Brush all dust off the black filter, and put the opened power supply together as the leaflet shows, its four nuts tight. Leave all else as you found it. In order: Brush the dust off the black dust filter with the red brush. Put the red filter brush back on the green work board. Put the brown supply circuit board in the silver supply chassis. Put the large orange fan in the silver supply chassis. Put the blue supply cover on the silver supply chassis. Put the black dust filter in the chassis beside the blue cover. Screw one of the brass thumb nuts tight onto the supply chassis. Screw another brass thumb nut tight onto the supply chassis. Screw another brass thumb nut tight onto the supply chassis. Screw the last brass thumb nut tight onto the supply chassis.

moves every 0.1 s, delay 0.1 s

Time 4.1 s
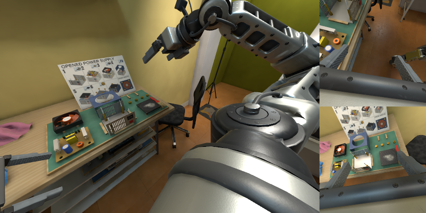C536 R500523358442560555573509567110e596519313 L430577282547567558571511430110e397560181 E447537

hold
R500497500 L500497500
R500491500e500491500 L500491500e500491500
R500485500e501483499 L500485500e500484500
R500484500e501482499 L500484500e501483499
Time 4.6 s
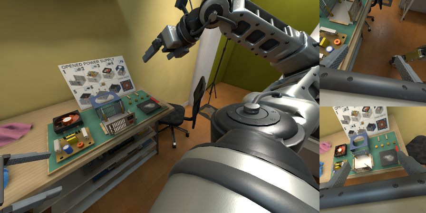C536 R500522358442560555573509567110e596521313 L430576282547567558571511430110e397561181 E447537

R500490500e500489499 L500491500e501490499
hold
R500500500 L500500500
hold
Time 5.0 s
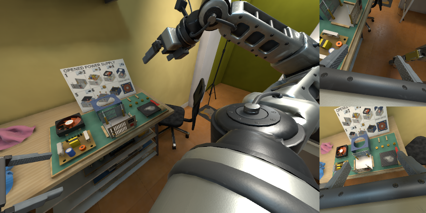C536 R500523358442560555573509567110e596519313 L430577282547567558571511430110e397561181 E447537

hold
hold
B500500497
B501500489
B502500478
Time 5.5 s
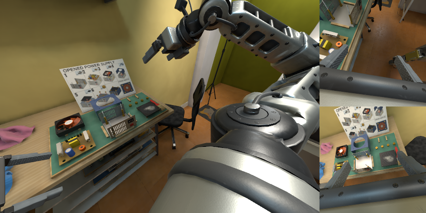C536 R500523358442560555573509567110e596519313 L430577282547567558571511430110e397561181 E447537

B504500465
R501500500 B505500454
L501500501 B505500444
R501500500 B506499436
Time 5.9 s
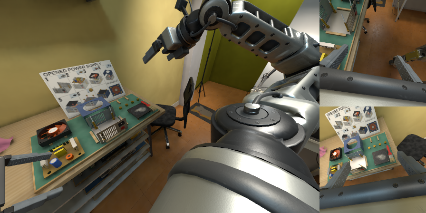C536 R500523358442560555573509567110e594519314 L430577282547567558571511430110e398561179 E447537

B507499430
R501500501 B507500425
B507500422
B507499420
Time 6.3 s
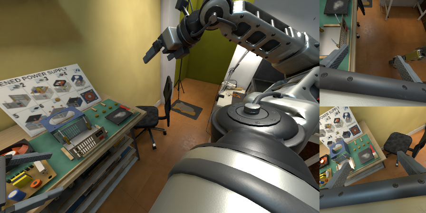C536 R500523358442560555573509567110e594519314 L431577282547567558571511430110e399561178 E447537

B507499421
L500500501 B507500424
B507500430
B506500436
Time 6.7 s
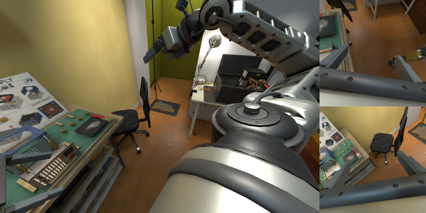C536 R500523358442560555573509567110e594519314 L430577282547567558571511430110e399561179 E447537

B505499444
B505500454
L500500499 B504500465
R498500500 L499500499 B502500476
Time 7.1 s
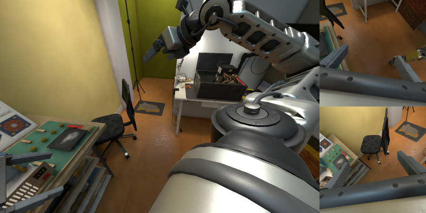C536 R500523358442560555573509567110e595519313 L430577282547567558571511430110e398561180 E447537

B501500488
R499500500 L500500499 B506500503
L499500499 B518500519
B533501535
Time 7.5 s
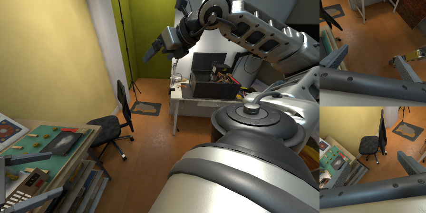C536 R500522358442560555573509567110e596519312 L430577282546567558571511431110e397561182 E447537

R496502502 L497501501 B546502548
B555503557
B559503560
B556503558
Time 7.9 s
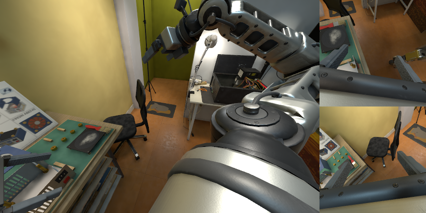C536 R500523358442560555573509567110e600519309 L430577282546567558571511431110e399561182 E447537

B549502551
B537501539
B522501523
hold
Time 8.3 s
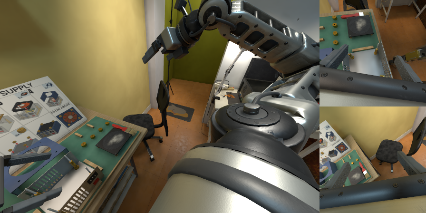C536 R500523358442560555574509567110e598519311 L430577282547567558571511430110e398560181 E447537

R504499498 L503499499
L502499500
hold
hold
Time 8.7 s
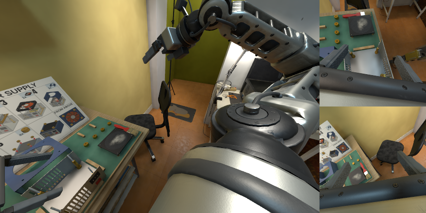C536 R500523358442560555573509567110e596519313 L430577282547567558571511430110e397561181 E447537

hold
hold
E505501
E524506
E554514
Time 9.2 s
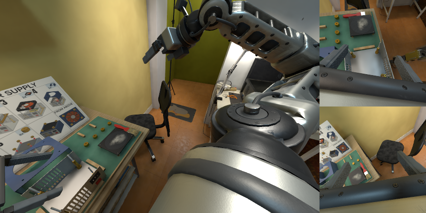C536 R500523358442560556574509567110e596519312 L430577282547567558571511430110e397561182 E447537

E589523
E617530
E635535
E637535
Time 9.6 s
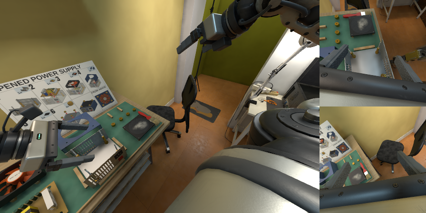C541 R539521353462560570590509542110e617518281 L450575302562567541547511412110e388559216 E465541

E625532
E600526
E564517
hold
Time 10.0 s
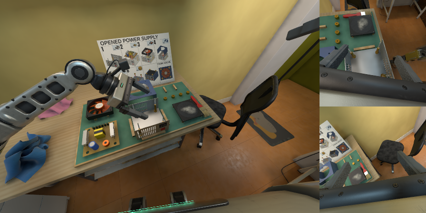C549 R598518318504560580599509489110e627515216 L495572320574567503494511401110e398556279 E496549

hold
hold
hold
hold
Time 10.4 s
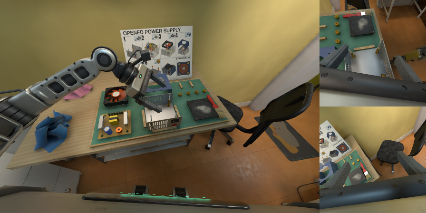C551 R607518307513560579597509478110e625514202 L505572321574567495483511402110e404555291 E503551

hold
R498504503499499500497 L496501500501500502497
R495509507497498500488 L490502500502500504488
R490519514493497499500 L480503500503501508500
R485528520490496499489 L472503500504501512490
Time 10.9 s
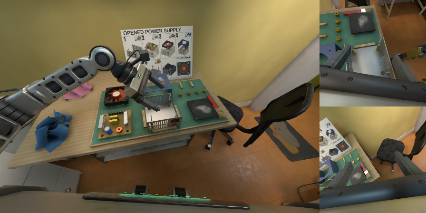C551 R606520308511562577598508479098e625514204 L503572321571570496483512402098e403555291 E503551

R482537525488494499500 L465504500506501516500
R480540527487493499489 L462505500506501517490
R479541527486493499500 L461505499506501517500
R479541527486493499489 L460504500506501517492
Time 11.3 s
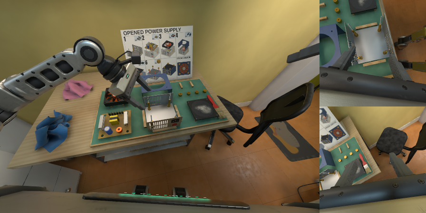C551 R598536319506575566599503487076e631519223 L488574321554584501478516404078e397549289 E503551

R480542527487493499500 L460504500507502517500
R480541527487493498493 L460504500507502517494
R479540527486494498500e485527550 L460504500506501517500
R479540527486493499494 L460503500506501517494
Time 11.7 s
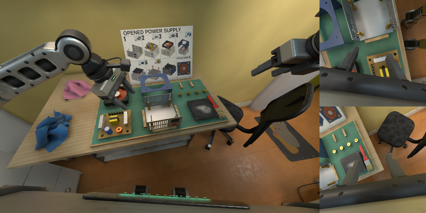C551 R591551329502586552600501496058e629534248 L473575321535593509472519406064e391543285 E503551

R480540527487493499500 L460502500506501517500
R480541527487493499494 L461502500506501517496
R480540527487493498500 L463502501506501516500
R480540527487493498494 L467502500505501514500
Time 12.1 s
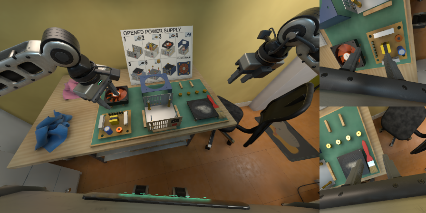C551 R582569341499594533600499506046e620543267 L456577321511598517466520408054e387539280 E503551

R481540525487494499500 L476502500504501511500
R482540523488494499500 L485501500502504508500
R487539519491496499500 L493500500500522508500
R491537513495497500500 L498500500498542511497e498493499
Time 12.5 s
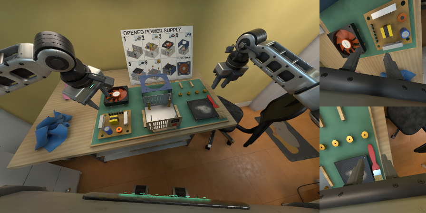C551 R573588353498599512599500517040e607548282 L445577321495597523457519412054e384537277 E503551

R496529506498499500500 L501500500498553513500
R499518502499499500497 L501499500497555513500
R500508501500500500497 L500500500497555513500
L500500500497551512500
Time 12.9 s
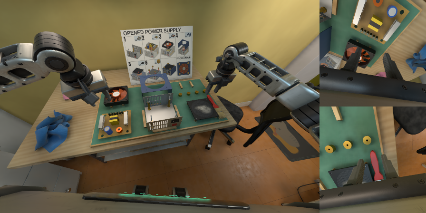C551 R572599355498600508598500519037e601552285 L445577321495597524406504467051e383535276 E503551

L500500500498533508500
hold
L500500500500502501500
hold
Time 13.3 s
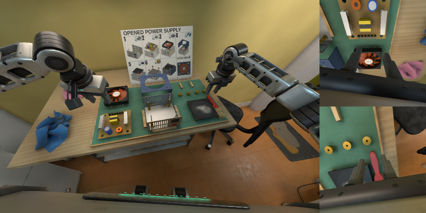C551 R572599355498600508598500518037e601552285 L445577321495597524400494505051e383535276 E503551

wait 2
R500503500
R500506500500499500500
R500511499
R500514500
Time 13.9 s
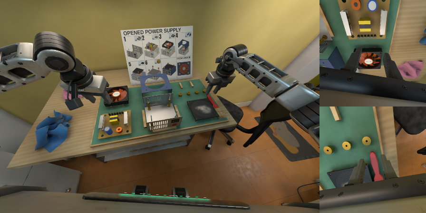C551 R572600355498600508598500519037e601552285 L445577321495597524400494505051e384535277 E503551

R500515500500499500500
R499514500
R499511500
R500507500
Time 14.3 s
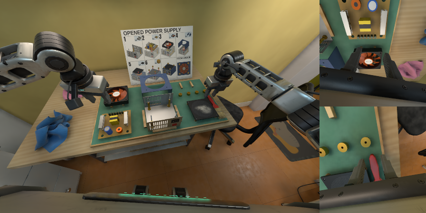C551 R572605355498600508598500520037e601554284 L445577321495597524400494505051e384535277 E503551

hold
hold
R500500500500500500463
hold
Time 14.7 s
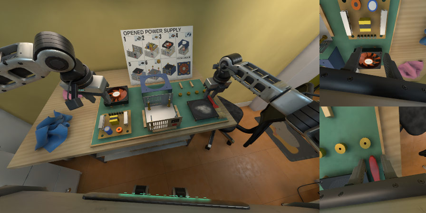C551 R572608355498600508598500520037e601555284 L445577321495597524400494505051e384535277 E503551

hold
hold
hold
hold
R500497500 L500500500499522505500
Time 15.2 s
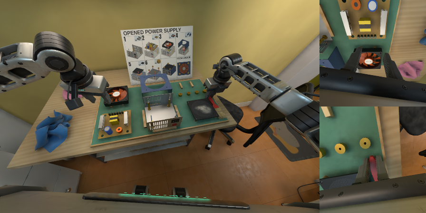C551 R572608355498600508598500520017e601555284 L445577321495597524400494505051e384535277 E503551

R500492500 L500500500498545511500
R499482500501500500500 L500500500497554513500
R498474500502501500500 L500500500497555513500e498494499
R494470500504502500500 L500500500497555513500
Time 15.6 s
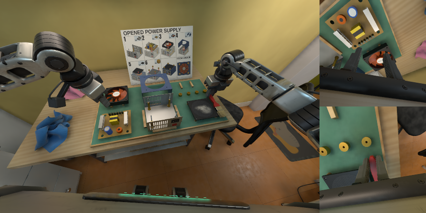C551 R572603355498600509598500520017e601554284 L445577321495597523423482561051e383534276 E503551

R489471501507504501500 L500500500498555514500
R483476502511505501500 L500500500498555514500
R479482502514507501500 L500500500497555514500
R477485502516507501500 L500500500497555514500
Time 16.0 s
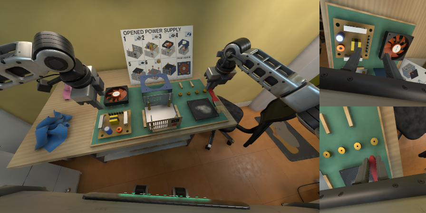C551 R566592356499598522599498514017e604551283 L445577321495597524495476597051e383532276 E503551

R476485502516507501500 L500500500497555513500
R476486501516507501500 L500500500497555513500e499495499
R477486501516507502500 L500500500497555513500
R479486501515507502500 L500500500497555514500
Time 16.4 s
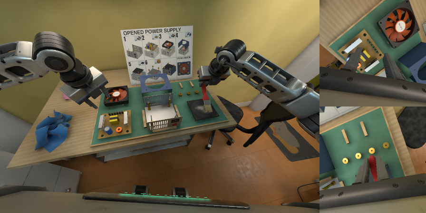C551 R556586356501590544600498503017e605553282 L445577321495597524570486570051e383532276 E503551

R481489501513506501500 L500500500498551513500
R486492501509504501500 L500500500499533508500
R492496501505503500500 L500500500499513503500
R496498501502501500500 L500500500
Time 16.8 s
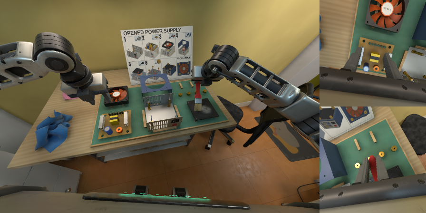C551 R549581357503581559600500495017e603555282 L445577321495597524598500519051e383531276 E503551

R499500500501500500500 L500500500
R500500500
hold
hold
